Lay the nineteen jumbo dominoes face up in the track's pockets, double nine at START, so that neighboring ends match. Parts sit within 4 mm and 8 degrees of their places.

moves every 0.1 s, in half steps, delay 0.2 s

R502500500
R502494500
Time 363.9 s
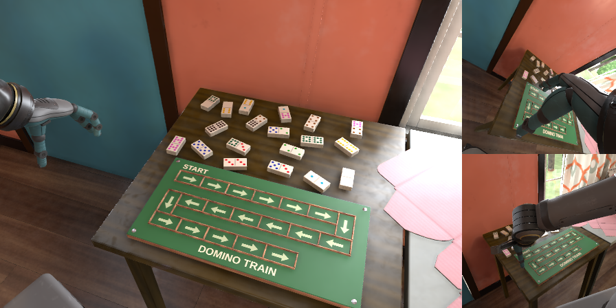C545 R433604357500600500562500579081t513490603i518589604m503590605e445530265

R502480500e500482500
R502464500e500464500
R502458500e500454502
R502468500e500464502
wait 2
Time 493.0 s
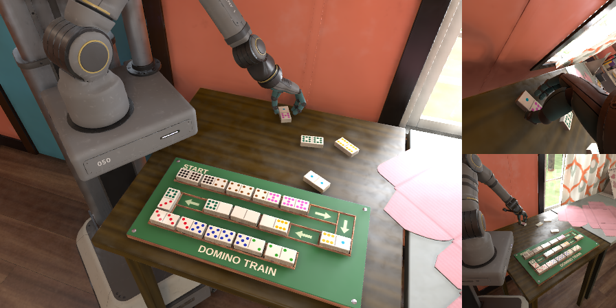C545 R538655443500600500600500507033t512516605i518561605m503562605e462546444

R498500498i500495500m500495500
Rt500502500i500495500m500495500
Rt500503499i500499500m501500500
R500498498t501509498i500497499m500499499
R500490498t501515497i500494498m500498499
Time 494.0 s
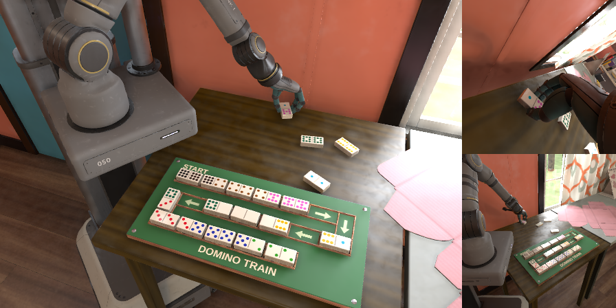C545 R538652443500600500600500507023t513521604i518557605m503558605e462545443

R511476416502556500500
R513490396502570500500
R515496382500578500500
R515498378500580500500
R515498376498580500500
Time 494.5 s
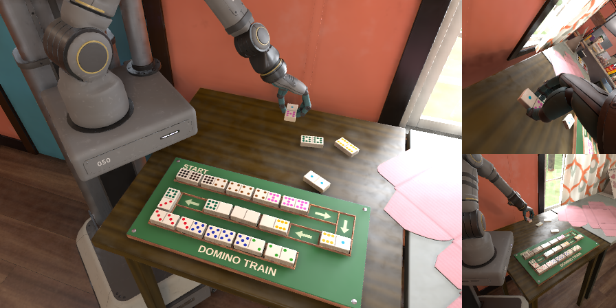C545 R539644428500600501596500471023t512521604i517557605m503557605e460540438

R515500376500580500500
R515500376500580500500
R515500378500580500500
R515498380498578500500e552538466
R515498380498580500500
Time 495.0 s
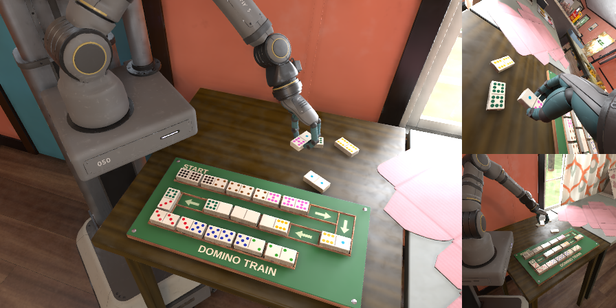C545 R543644401500600501561500421023t512521604i517557605m503557605e467545437

R515500378500580500500
R515500378500580500500
R513502380500576500500
R513504388500572500500
R511510408500560500500
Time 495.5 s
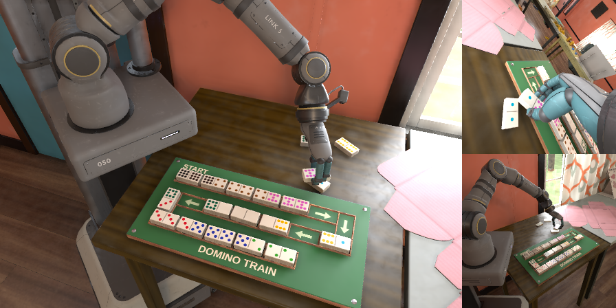C545 R546645374500600500504500400023t512521604i517557605m503557605e479555427

R508516432500544500500
R504514462498524498500
R500510482
hold
R500502498500500500500
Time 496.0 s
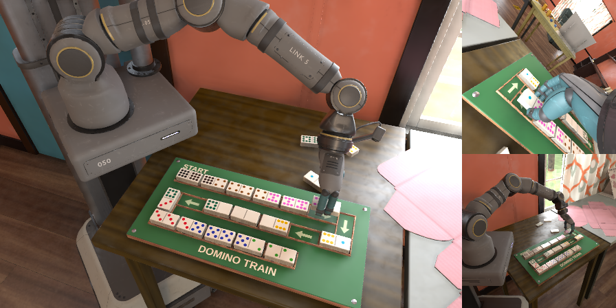C545 R548647358500600500467500406023t512521604i517557605m503557605e488569414

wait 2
R498498500
R498500500
R496508500
R494518502500498500500
R496522502
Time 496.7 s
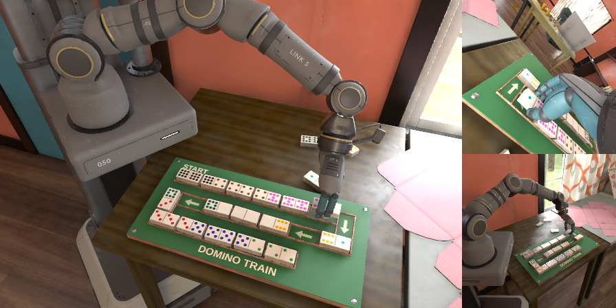C545 R548648357500600500467500406023t512521604i517557605m503557605e489570413

R498518500
R498512498
R498506498
hold
hold
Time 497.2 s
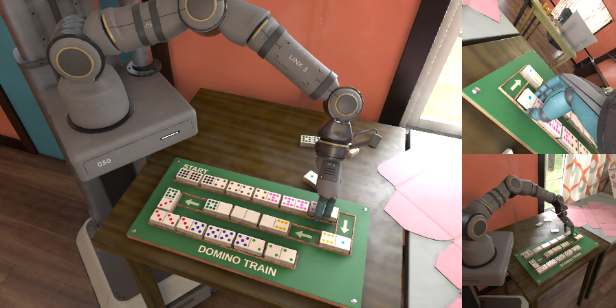C545 R548652358500600500468500405023t512521604i517557605m503557605e489572414

R500500498
hold
hold
R498500500t500511498i500493499m500496499
Rt500504500i500498500m500499500
Rt500499500i500501500m500501500
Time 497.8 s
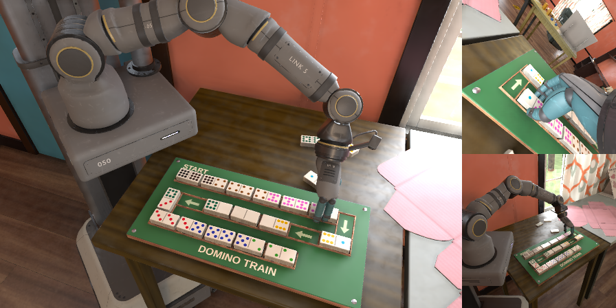C545 R548652358500600500468500405023t512521604i517557605m503557605e489572414

Rt500499500m500501500
R498492498t500498500i500502500m500502500
R498484500t500498500i500502500m500503500
R498468506500504500500t500494500i500506500m500506500
R498460516500510500500
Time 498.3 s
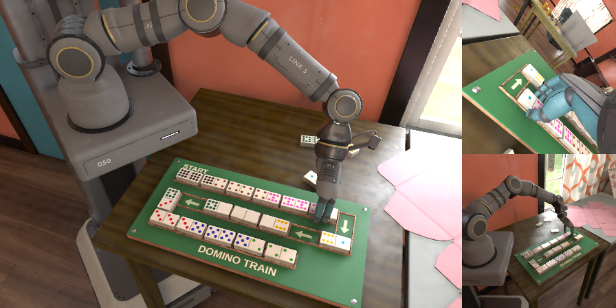C545 R548652358500600500468500405027t512519605i517559605m503559605e489572414

R498460542500524500500
R497472570502538500500i500502500
R499488598502552500500
R497504606502558500500
R495518596500550502500m501501500
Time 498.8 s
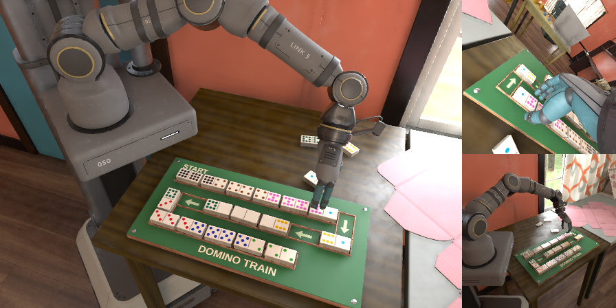C545 R548645364500600500456500410038t512513605i517564605m503565605e488570416

R495526572500538502500
R498526540500522500500
R498520516
R498510504
hold
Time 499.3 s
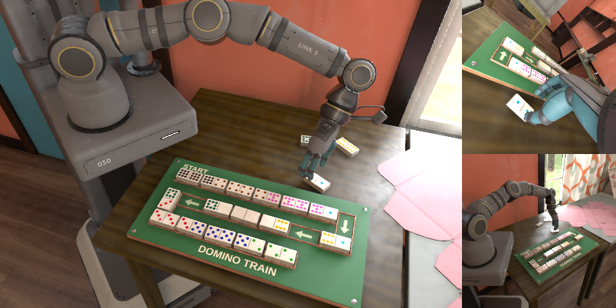C545 R547649383500600499429500430039t512513605i517565605m504565605e490579417

hold
hold
R500516498
R498532498t501504500i500497500m500497500
R498538498t501506500i500495500m500495500
R498528498
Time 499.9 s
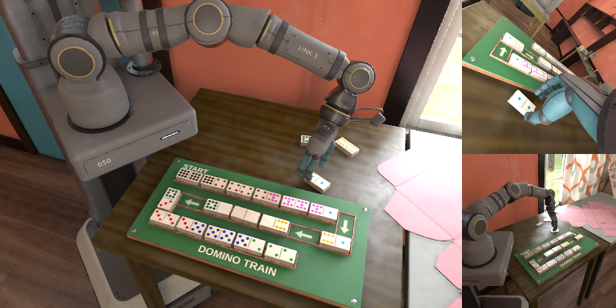C545 R547650383500600500428500431039t512513605i517565605m504566605e490580417

Rt500505500i501495500m500495500
Rt500505500i501495500m500495500
R500500500t500505500i500495500m500495500
Rt500501500i500499500m500495500
Rt500504499i500498499m500499499
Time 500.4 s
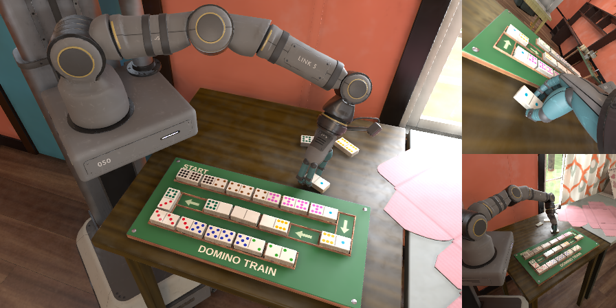C545 R547656383500600500428500431027t513520605i518559605m504559605e491584417

R498498498t500510498i500495499m500498499
R498490498t501515496i499491498m500497499
R498476498t501515496m500496499
R498456498t501515496i499490497m500494498
R500440494500494500500
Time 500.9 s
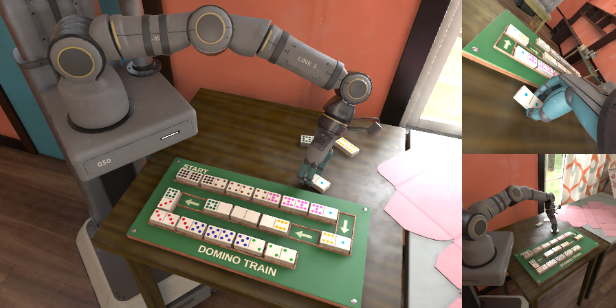C545 R547656383500600500428500431024t513521605i518557605m504558605e491584417

R502442486500480500500
R506456476500462500500
R508476466500444502500
R512488456500430502500
R512496452500422500500
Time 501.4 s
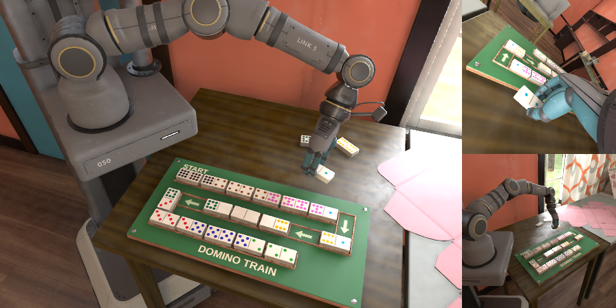C545 R548646381501600500435500424023t513522605i517557605m504558605e489575419

R514498450500418500500
R512498450500416498500
R514498448500416500500
R512498448500418498500
R514500448500418500500
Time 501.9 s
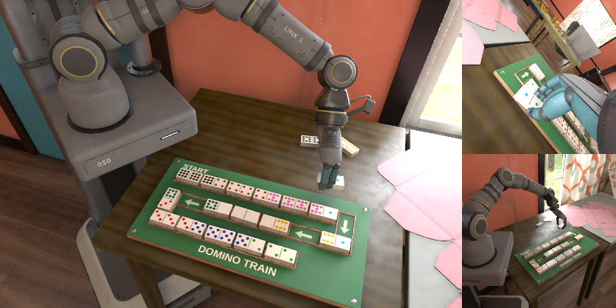C545 R551644371500600500488500401023t513522605i517557605m504558605e485563422

R514500450500418498500
R514500450500418500500
R512500450500418498500
R512500448500418500500
R512502448502418498500
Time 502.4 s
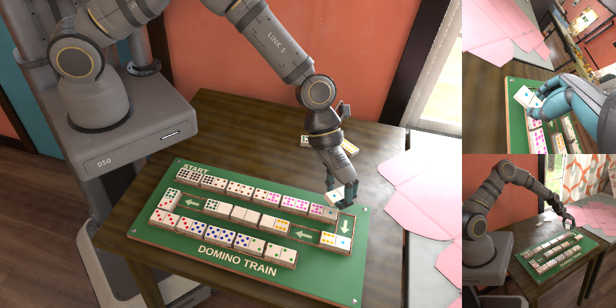C545 R554645360499600500549500413023t513522605i517557605m504558605e481554412

R514502450502422498500
R512504458502438498500
R510508468500454498500
R506510482500474498500
R502510490
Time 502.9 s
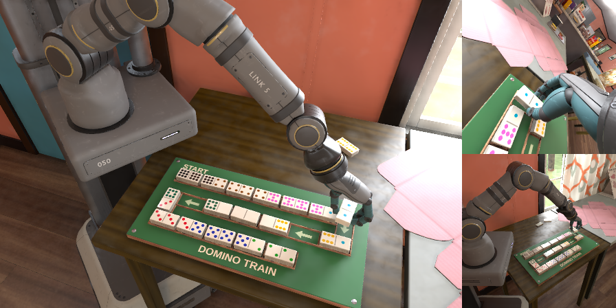C545 R557646350499600500590501456023t513522605i517557605m504558605e473553383

hold
hold
hold
R496510500
R494518502502502500500
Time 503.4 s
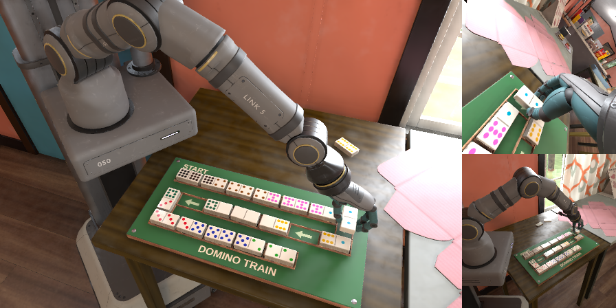C545 R558648348500600500594500466023t513522605i517557605m504558605e471556375

R494522502
R498518502
R500512500
R500508500
hold
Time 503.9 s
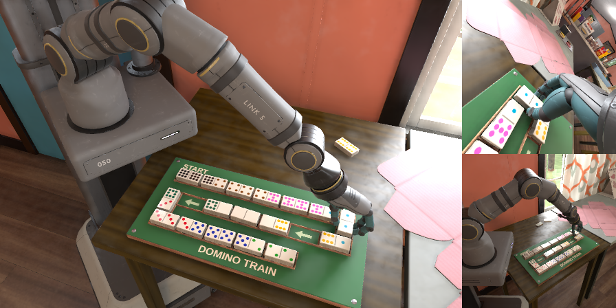C545 R557651348500600500594500466023t513522605i517557605m504558605e472557375

hold
hold
R498500498t500511498i500493499m500496499
Rt500504499i500497499m500499499
Rt500499500i500501500m500501500
Rt500499500i500501500m500501500
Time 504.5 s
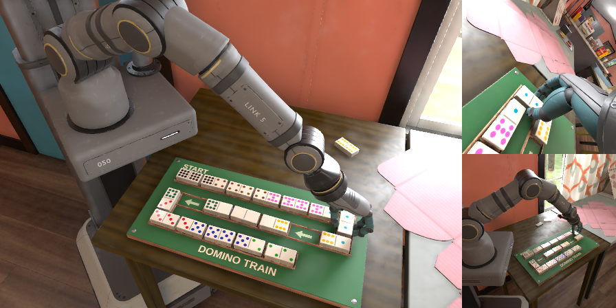C545 R557652348500600500594500466024t513521605i517557605m504558605e473558375

R498492500t500499500i500502500m500502500
R498482502t500498500i500503500m500503500
R500468508500496500500t500494500i500506500m500506500
R504460522500490500500t500494500i500506500
R514460554500474500500
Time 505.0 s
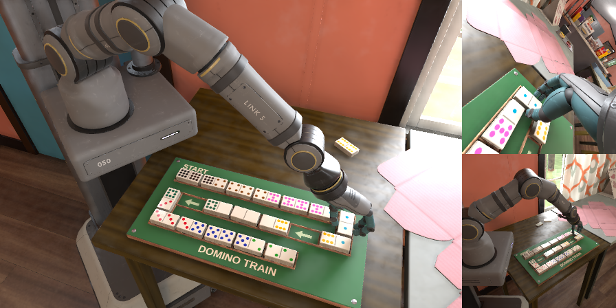C545 R557651348500600500594500466029t512519605i517560605m504561605e472558375

R521470592500458500500
R531482626500442500500
R537492648500432500500
R539498660500428500500
R539500662502426498500
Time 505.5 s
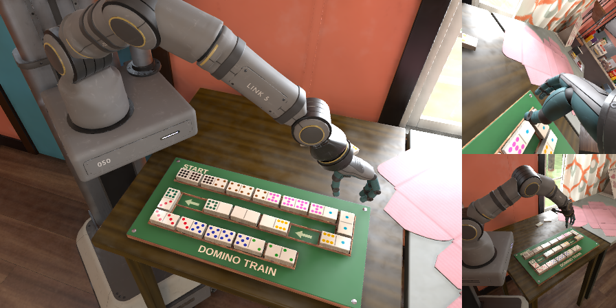C545 R562645366500600500600500493039t512513605i517565605m504565605e470555375

R539504660502426498500
R537508650502430500500
R529518622500444500500
R519526590502458500500
R510526550502476498500
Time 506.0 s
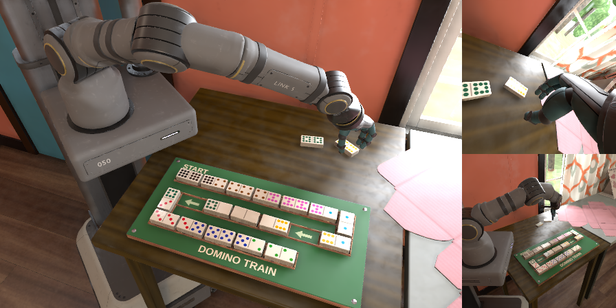C545 R571645401500600500589500546039t512513605i517565605m504565605e476566375

R504518522
R500508504
R500502500500500500500
hold
hold
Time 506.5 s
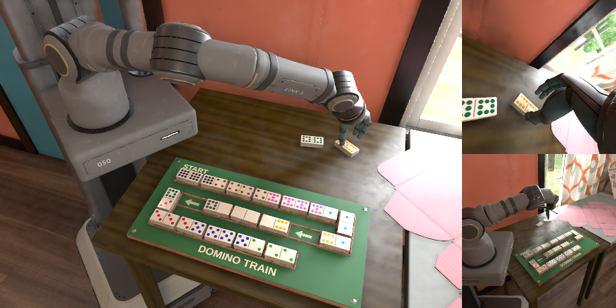C545 R573650410500600500581500559039t512513605i517565605m504565605e481574378

hold
R498516500
R498532500t500505500i500497500m500497500
R498538500t500507500i500495500m500495500
R498526498i500495500m500495500
R498514498t500506500i500494500m500495500
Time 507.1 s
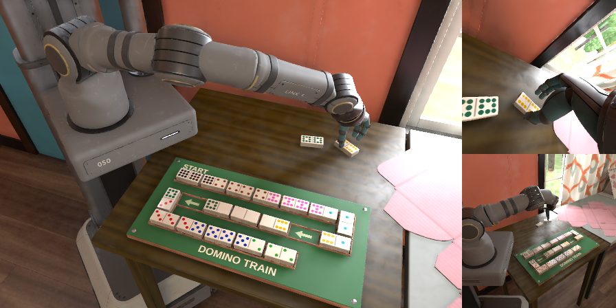C545 R573652410500600500581500559038t512514605i517565605m504565605e482576378

Rt500506500i500494500m500495500
Ri500494500m500495500
Rt500503499i500498499m500499499
Rt501509498i500495499m500498499
R498498500t501514496i500493498m500497499
R498488500t501515496i500492498m500496499
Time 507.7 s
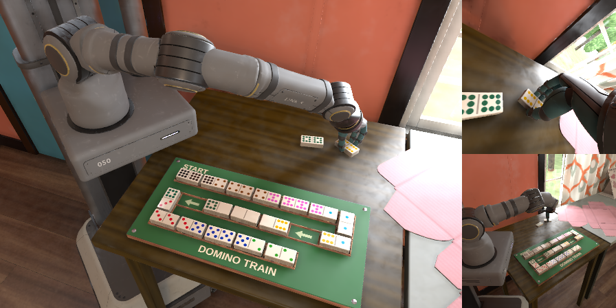C545 R573656410500600500581500559025t512520605i517558606m504558605e482578378

R498476498t501515496i500490498m500494499
R498454494i500490497m500494498
R492440488500496500500
R478442466500490500500
R462456436500482500500
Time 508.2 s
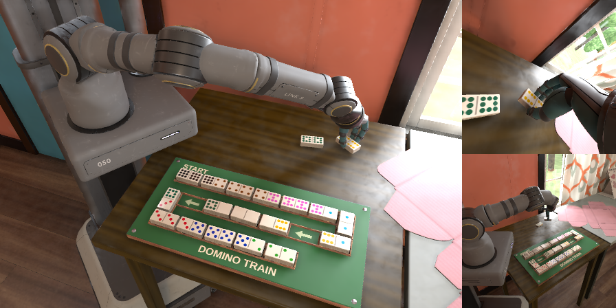C545 R573652410500600500581500559023t512522605i518558605m504558605e482576378

R445476400500474500500
R431490373500466500500
R421498357500462500500
R417498353502460500500e438538432
R417500353500460502500
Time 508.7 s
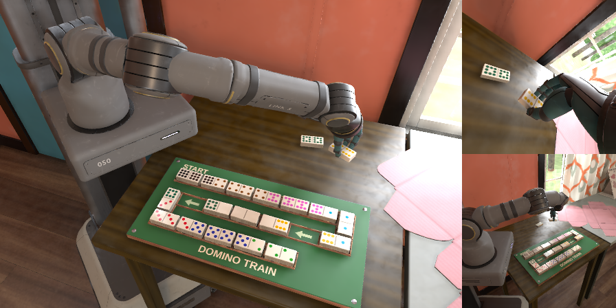C545 R562644391501600500570500572023t512522605i518557605m504558605e473573367

R419500353500462502500
R421502357500462502500
R423506365500464500500
R437512390500470502500
R453516418500478502500
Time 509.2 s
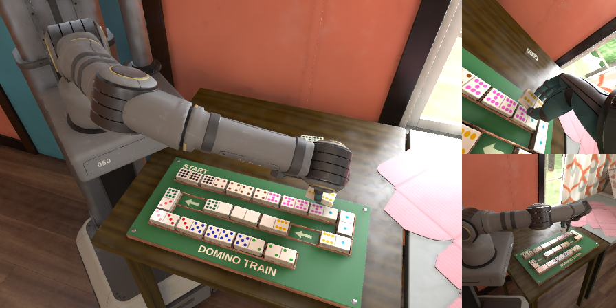C545 R545644360501600500545500589023t512522605i518557605m504558605e462580356

R474516454500486502500
R486512478
hold
hold
hold
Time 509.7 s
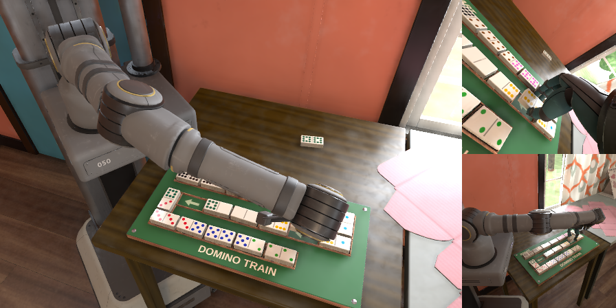C545 R537648346500600501533499594023t512522605i518557605m504558605e463586356

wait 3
R500498502
Rt502515496i499491498
hold
hold
R498510498500496500500
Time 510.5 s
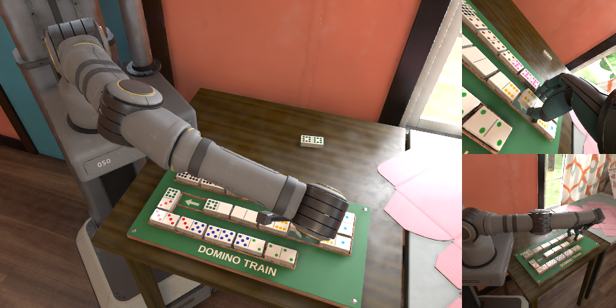C545 R537648346500600500533500594023t513522605i518558605m504558605e463586356

R498518496500492500500
R498522498
R498518498
R498512500
R498508500
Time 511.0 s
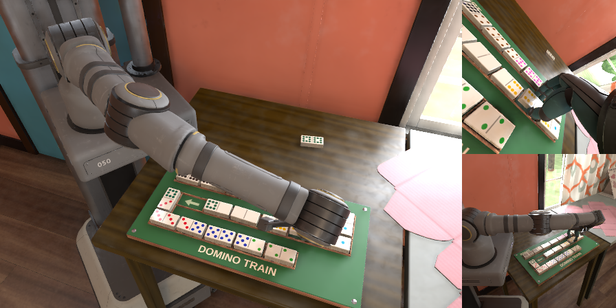C545 R537651346500600500530500595023t513522605i517558605m503558605e465588357

R500504500
hold
hold
hold
R498500498t501508498i500495499m500497499
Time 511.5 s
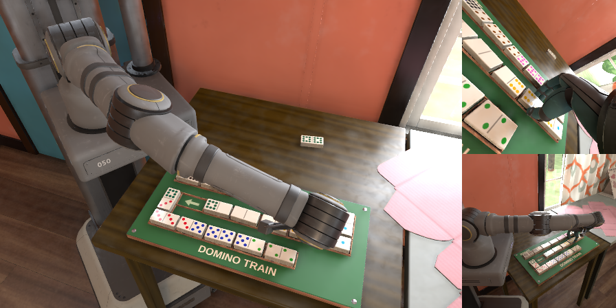C545 R537652346500600500530500595023t513522605i517558605m503558605e465590357

Rt499500500i500499500m500499500
Rt500499500i500501500m500501500
R498498500t500499500i500502500m500502500
R498492500t500499500i500503500m500503500
R500482502t500498500i500503500m500503500
R500470508t500493500i500506500m500507500
R504460522500498500500m500505500
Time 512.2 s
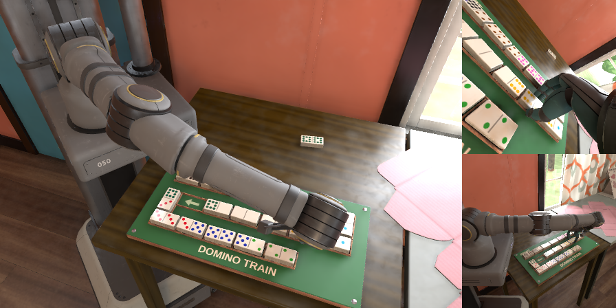C545 R537652346500600500530500595028t513520605i517560606m503560605e465590357

R510460550i500503500m500503500
R517470584500494500500
R523484616500494500500e492474496
R527492638500492500500e500478504
R531496648500492500500
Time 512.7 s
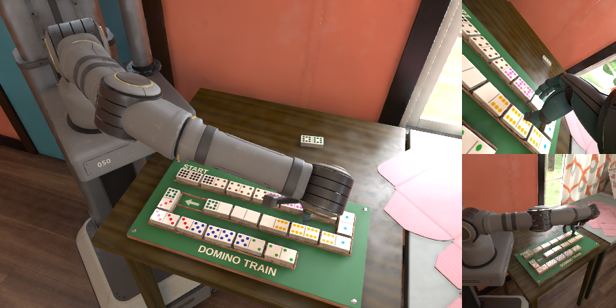C545 R539645356500600500528500596040t513513605i517565606m503565605e463583356

R531498650502492498500
R531500650502492498500
R531498648502492498500
R529502646500490500500
R527508638500492500500
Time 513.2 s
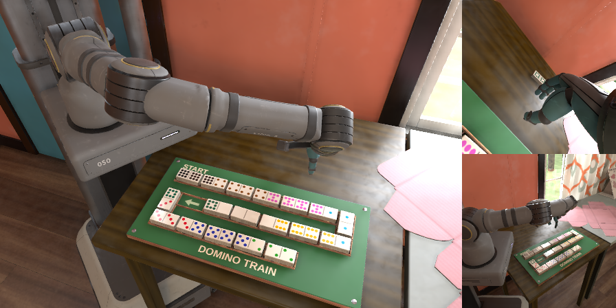C545 R546644388500600500522500598040t513513605i517565606m503565605e466579359

R521518614500494500500
R515526582502496500500
R510526546
R504520520
hold
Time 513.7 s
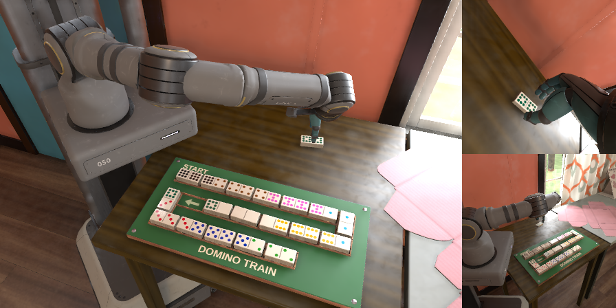C545 R551648414499600500517500599040t513513605i517565606m503565605e477579369

R498502498500500498500
hold
hold
hold
hold
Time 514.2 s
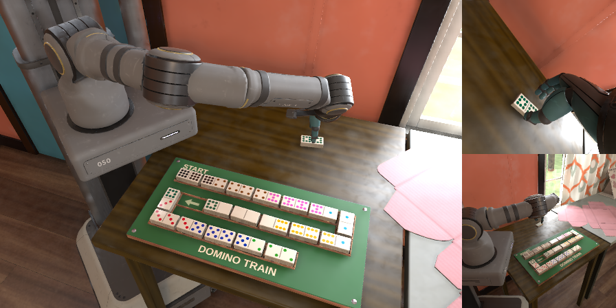C545 R552650416500600500517500599040t513513605i517565606m503565605e478581370

hold
R498498498
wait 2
R498516498
R498532498500498500500t500505500i500497500m500497500
R498536498t500507500i500494500m500495500
R500526498m500495500
R498514500t500506500i500494500m500495500
Rt500506500i500494500m500495500
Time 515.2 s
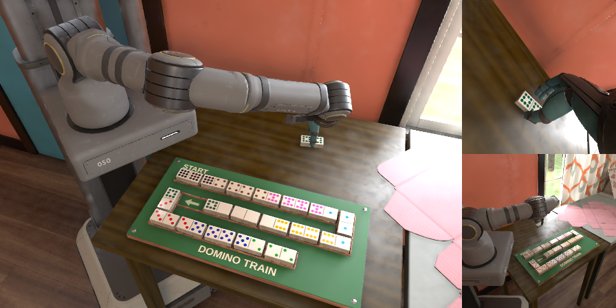C545 R552654416500600500516500599034t513516605i517563606m503563605e478583371

Rt500506500i500494500m500495500
R498500498t500500499i500499500m500494500
Rt500506498i500496499m500498499
R498498498t501512497i500492498m500498499
R500488498t501517495i500490497m500497498
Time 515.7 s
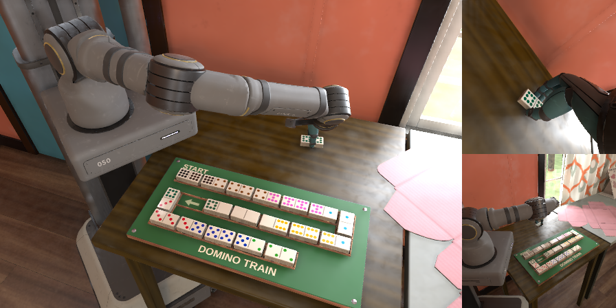C545 R552656416500600500516500599025t513519605i517558606m503557606e479584371

R498476498t501516496
R496454496m500495498
R488440492i499490497
R466442476500502500500e462462464
R438456460500504500500
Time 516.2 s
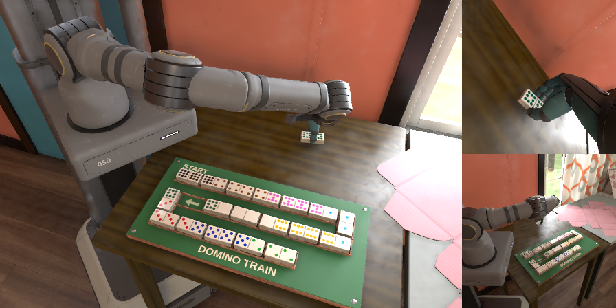C545 R551651415500600500516500599023t513521604i518557606m503558605e478582370

R404476435500508500500
R383488419500508500500
R369498409502510502500
R363500407502510502500
R363500407502510502500
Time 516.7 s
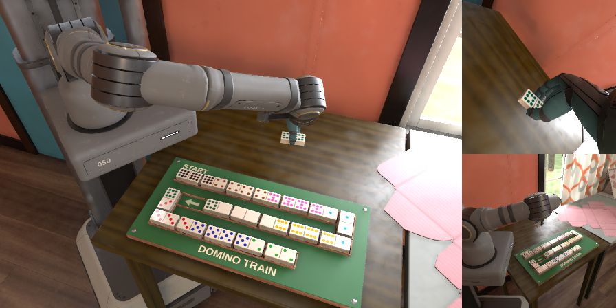C545 R534644403501600500520500598023t513521604i517557605m503557605e463572358

R361500405500508502500e354476467
R363500405500508502500e352482481
R363500405500508502500
R367502407500510500500
R373506413500508502500
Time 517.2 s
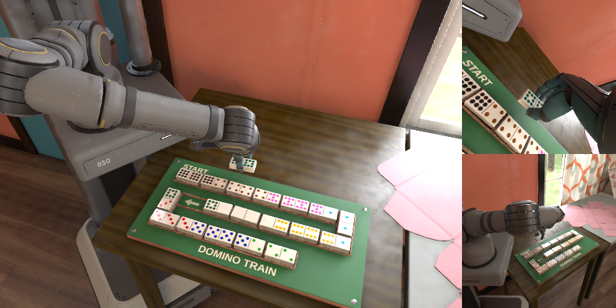C545 R504644383501600500528500596023t513521604i517557605m503557605e432565349

R395512429500506502500
R422516447500504502500
R456516468
R480512484
hold
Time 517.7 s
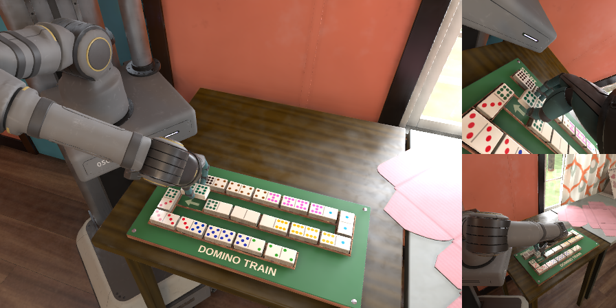C545 R480646367501600500533500594023t513521604i517557605m503557605e407564352

hold
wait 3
R502500500
hold
R502500500
hold
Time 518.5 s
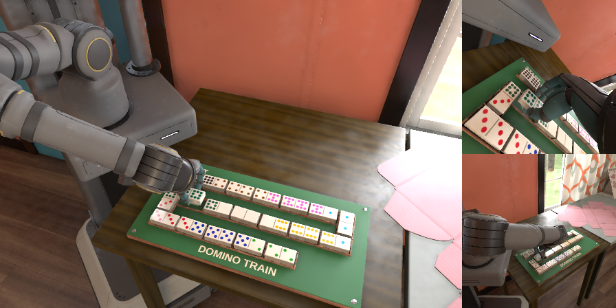C545 R479648366500600500533500594023t513521604i517557605m503557605e405564352

hold
R500510498
R500518498
R500522498
R500518500
R500512500
